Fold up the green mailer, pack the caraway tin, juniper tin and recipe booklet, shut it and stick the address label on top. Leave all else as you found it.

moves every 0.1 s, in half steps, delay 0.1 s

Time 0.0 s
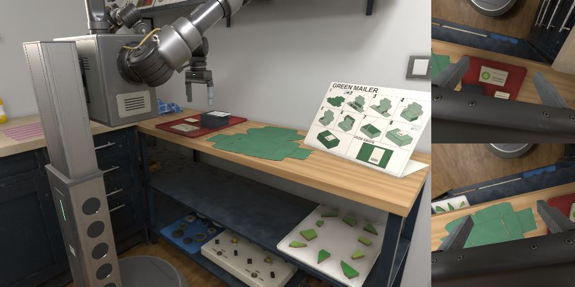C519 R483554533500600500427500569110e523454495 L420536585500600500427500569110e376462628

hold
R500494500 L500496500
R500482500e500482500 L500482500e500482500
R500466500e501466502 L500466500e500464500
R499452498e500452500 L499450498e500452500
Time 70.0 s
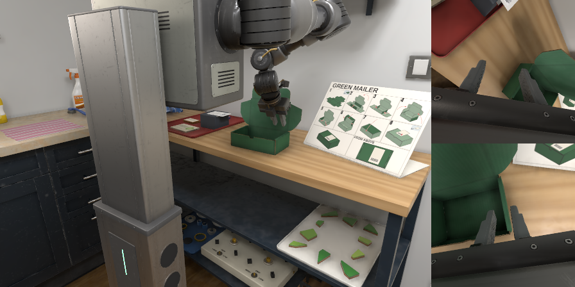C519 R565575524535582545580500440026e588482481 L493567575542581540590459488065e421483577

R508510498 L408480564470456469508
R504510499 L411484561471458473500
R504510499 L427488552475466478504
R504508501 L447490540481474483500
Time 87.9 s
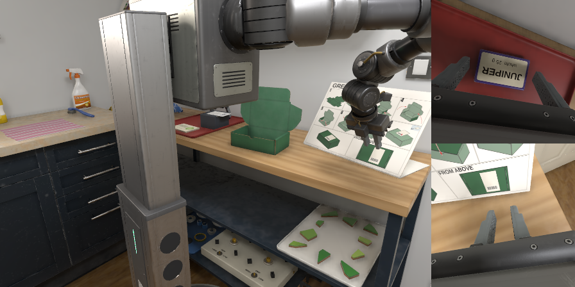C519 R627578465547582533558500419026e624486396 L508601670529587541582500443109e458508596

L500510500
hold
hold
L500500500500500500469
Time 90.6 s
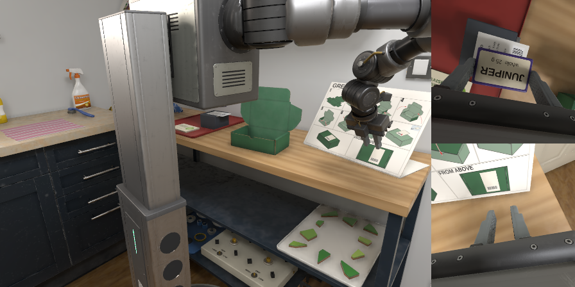C519 R627578465547582533558500419026e624486396 L500573616523593529579500439091e428486597

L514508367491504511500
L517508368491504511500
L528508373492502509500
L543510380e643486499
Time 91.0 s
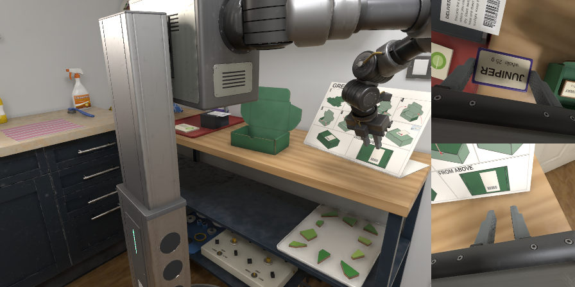C519 R627578465547582533558500419026e624486396 L503574590517596524578501437091e441485599

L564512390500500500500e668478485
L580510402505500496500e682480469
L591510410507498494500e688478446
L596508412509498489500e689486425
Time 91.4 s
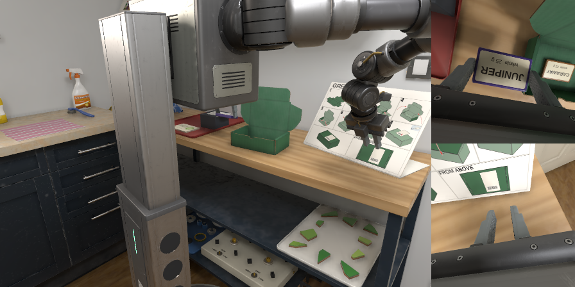C519 R627579465547582533558500419026e624486396 L514576569517596524578502437088e472482596

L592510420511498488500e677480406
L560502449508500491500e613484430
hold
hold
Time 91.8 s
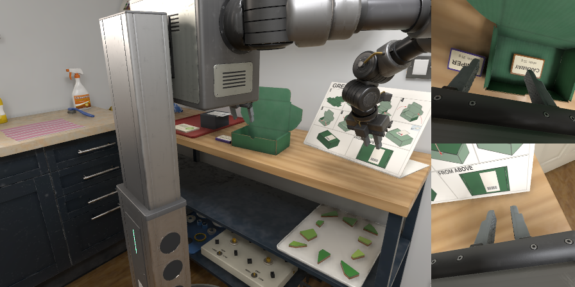C519 R628579464546582533558500419026e624486396 L531578554523593530579501438078e505478581

hold
L488502508491482496500
L482502511482460495500
L470504519473434493500
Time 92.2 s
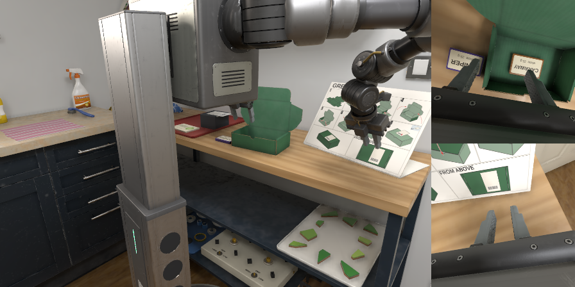C519 R627578465547582533558500419026e624486396 L530578554523593529581499441078e504478582

L459506524467420493500
L450508529465410495500e409502547
L451508531466408497500e410502540
L454506530471406500500e419504531
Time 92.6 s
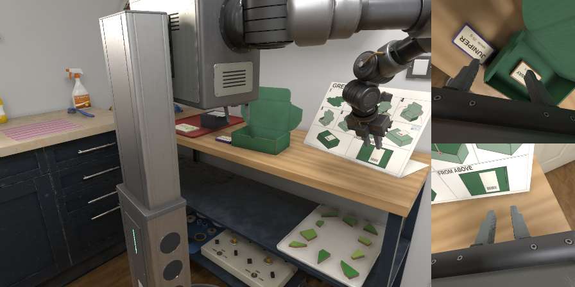C519 R628579465547582533558500419026e624486396 L523579558514597519599488490078e489479590

L456506527472406504500e424504526
L455514525475406507500
L458526527477414509500
L469558517485442506500
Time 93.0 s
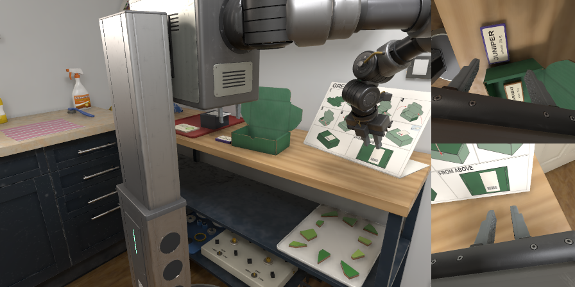C519 R628578465547582533558500419026e624486396 L514581564504600506584493554078e474480596

L484580509493472504500
L496580501499492502500
L502558499e513536496
L502532499
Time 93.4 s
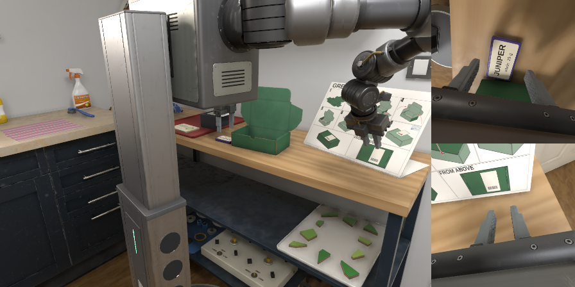C519 R627578465547582533558500419026e624486396 L510594566500600499566501575078e470490597

hold
hold
hold
hold
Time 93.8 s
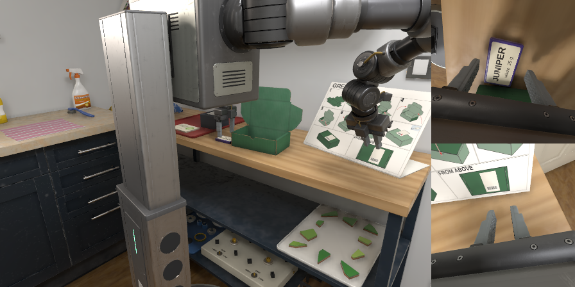C519 R628578465547582533558500419026e624486396 L510598566500600500567500575078e471492597

L499508498
L499518496500498500500
L499528496
L499530498501498498500
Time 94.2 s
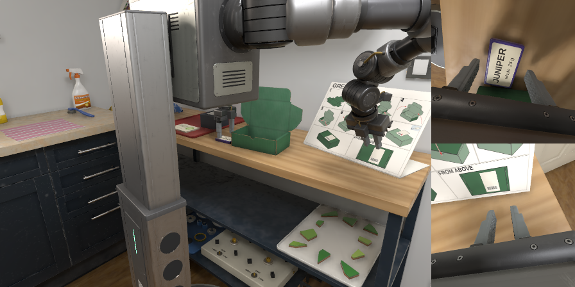C519 R628579465547582533558500419026e624486396 L510600566500600500566501575078e471494596

L499528498
L500520500
L500510500
L500504500
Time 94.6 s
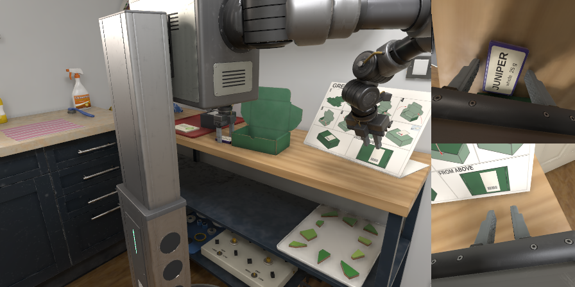C519 R627578465547582533558500419026e624486396 L510605566501600500566499575078e472498596

hold
L500500500500500500466
hold
hold
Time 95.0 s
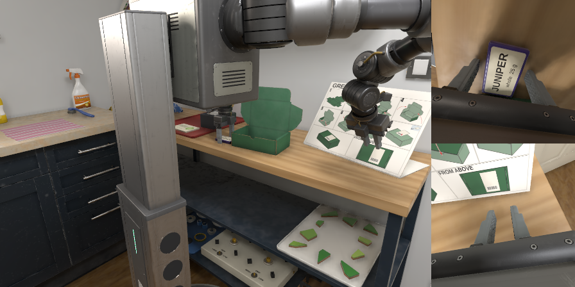C519 R627578465547582533558500419026e624486396 L510606566501600500566499575074e472498596

hold
hold
hold
L498472499
L496440499
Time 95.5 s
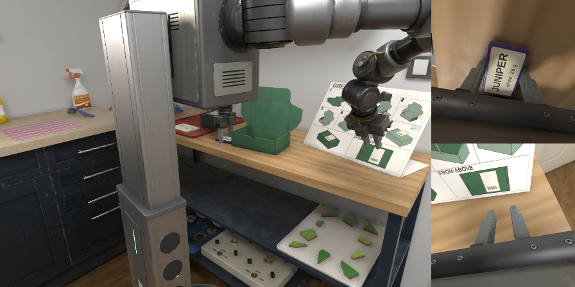C519 R627578465547582533558500419026e624486396 L510606566501600500566499575057e472498596

L496406501e486430508
L498388499
L518392484499498502500
L545412468499496502500
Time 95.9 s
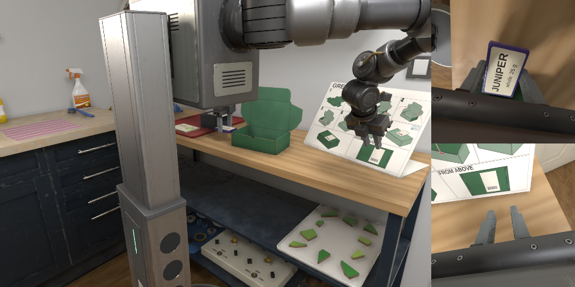C519 R627579465547582533558500419026e624486396 L510590566501600500566499575057e469487597

L579450448501496502500
L600484436501496502500e620486460
L609504431500494500500e625500450
L609506431500494500500
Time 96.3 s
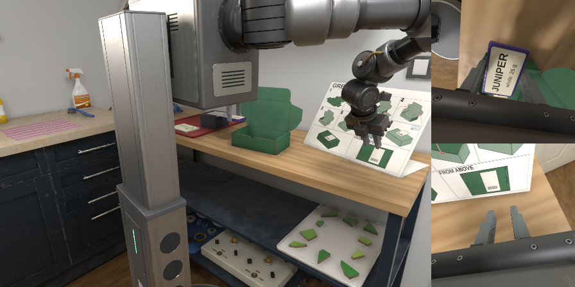C519 R627578465547582533558500419026e624486396 L523578557500600500564500577057e484479593

L599514439499494498500
L586522453499496498500
L557534475
L534538495
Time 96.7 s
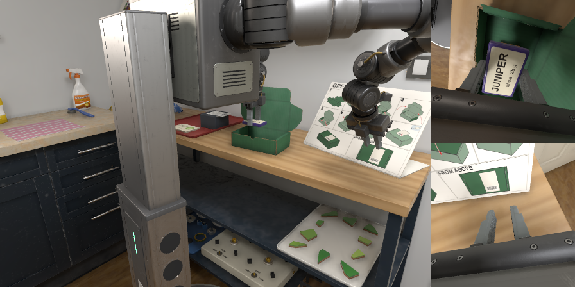C519 R628579465547582533558500419026e624486396 L543581545500600500560500580057e504482582

L511528503
L503512503
hold
hold
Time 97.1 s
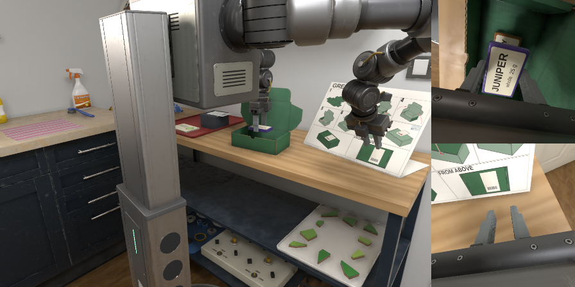C519 R628579465547582533558500419026e624486396 L547586544500600500560500580057e508486579

hold
L501520502500498500500
L501542502e509528493
L499570502e508544491
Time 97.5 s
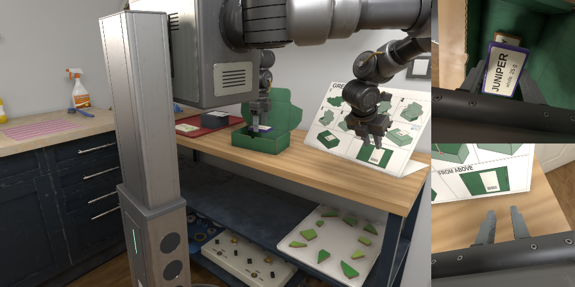C519 R628578465547582533558500419026e624486396 L547587544501600500560500580057e508487579

L500578500500500500513
L498558501
hold
hold
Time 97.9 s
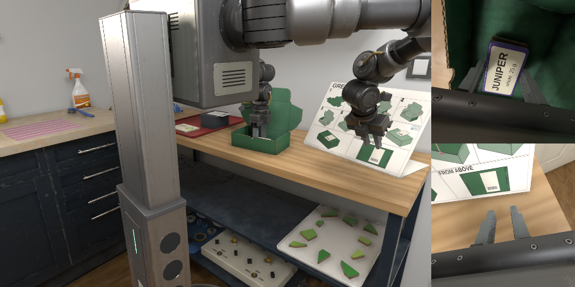C519 R628578465547582533558500419026e624486396 L547601545500600500560500580067e509496577

hold
hold
hold
L500472500
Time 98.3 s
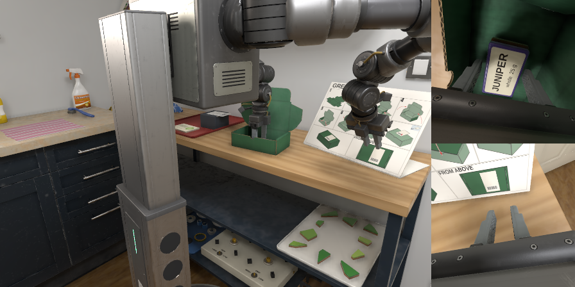C519 R627578465547582533558500419026e624486396 L547601545500600500560500580070e509497577

L498440499
L494402500
L480388504500498500503e476414519
L448406523500500500500
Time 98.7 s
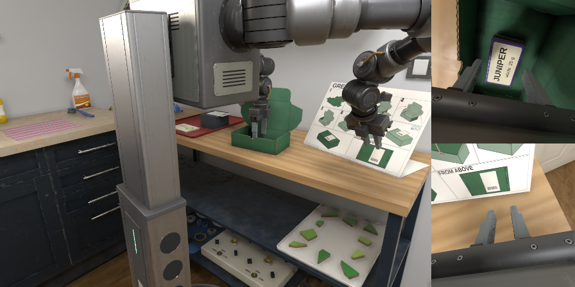C519 R628579465547582533558500419026e624486396 L546591544500600500560500580070e508489579

L410442542501504502503
L385474556
L378490562499506502503
L379498564e372494553
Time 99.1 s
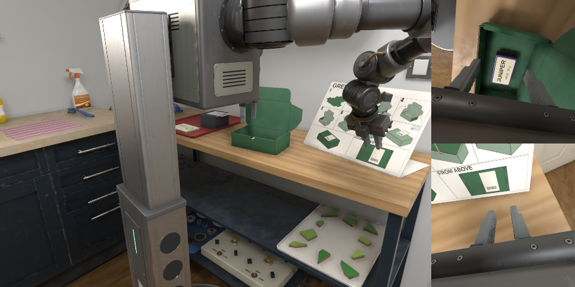C519 R628579464546582533558500419026e624486396 L532577551501600501561499579076e493478588

L384500566500506500506e368496542
L392500574500506500500e360498534
L397500583501506502506e357502524
L399502591501506502500e354504514
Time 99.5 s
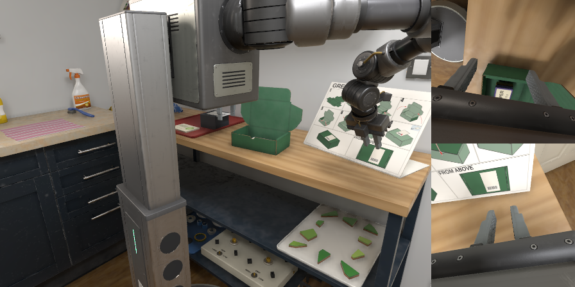C519 R627578465546582533558500419026e624486396 L509577565501600500564500577085e467478597

L400504593501506502506
L402504593500506500500
L404504592500506500504
L404504594
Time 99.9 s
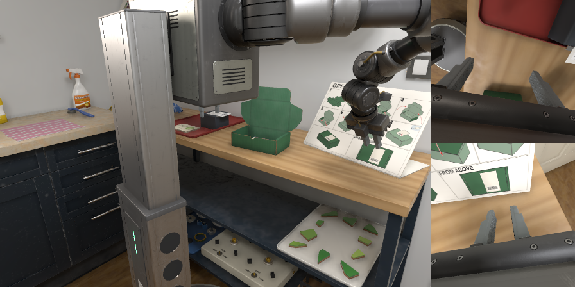C519 R627578465547582533558500419026e624486396 L489577583500600500567500574097e438479598

L409504597502506501505
L412506600502506501500
L413508604502506499503
L416520601500504500500
